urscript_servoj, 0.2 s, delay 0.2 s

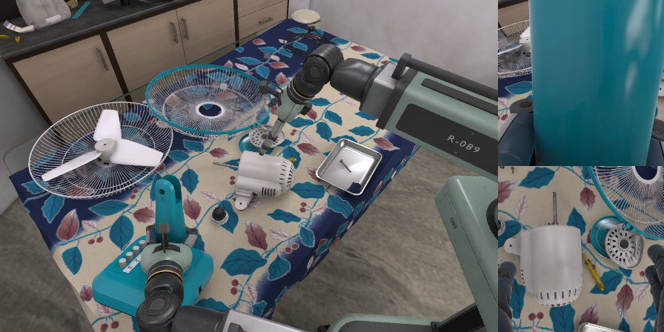R joints 34 94 20 0 -66 65, 511 -478 964, 39 -26 -88, -19 -96 20, 126, tips 0 -75 146, 12 74 147, -12 74 147. L joints -15 79 218 68 -57 -9, 720 -201 918, 26 -87 -42, -96 -21 -18, 0, tips 0 12 140, 12 3 141, -12 1 141. Torso joints 637. Camera 514 117 1488, 6 -66 -75, -100 -7 -2
servoj([0.5889, 1.6476, 0.020, 0.0008, -1.1558, 1.1322]) # right
rq_move(0) # right
set_thumb([0.000, -0.075, 0.146]) # right
set_index([0.012, 0.074, 0.147]) # right
set_middle([-0.012, 0.074, 0.147]) # right
servoj([-0.2569, 1.3728, 0.218, 1.1813, -0.9894, -0.1544]) # left
rq_move(255) # left
set_thumb([0.000, 0.012, 0.140]) # left
set_index([0.012, 0.003, 0.141]) # left
set_middle([-0.012, 0.001, 0.141]) # left
set_torso([0.637])

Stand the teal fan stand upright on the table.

servoj([0.5891, 1.6473, 0.019, 0.0011, -1.1547, 1.1320]) # right
set_thumb([0.000, -0.074, 0.145]) # right
servoj([-0.2235, 1.2651, 0.245, 1.5346, -1.0457, -0.2821]) # left
set_thumb([0.000, -0.005, 0.131]) # left
set_index([0.012, 0.016, 0.133]) # left
set_middle([-0.012, 0.016, 0.134]) # left
